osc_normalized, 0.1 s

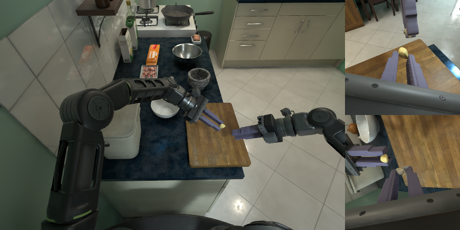R 441 -262 131, 26 74 -62, -11 -62 -78, 18. L 493 -200 125, -32 -80 -50, -81 51 -29, 18. Camera 50 -3 704, 66 -1 -76, -2 -100 0

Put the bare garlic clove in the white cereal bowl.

[0.017, 0.012, -0.034, -0.101, -0.001, 0.001, 0.81, 0.056, 0.078, 0.007, 0.090, -0.061, 0.036, 0.81]
